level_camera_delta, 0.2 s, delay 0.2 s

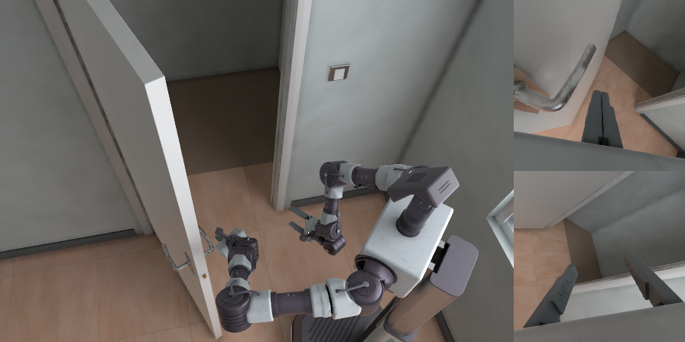R 174 1688 872, -70 25 67, -3 -95 32, 81. L -131 1552 713, -53 66 53, 70 0 71, 0. Camera 2555, 1 84 55, 100 -1 0

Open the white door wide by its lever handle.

R500500500500500500500 L480500481500504500500
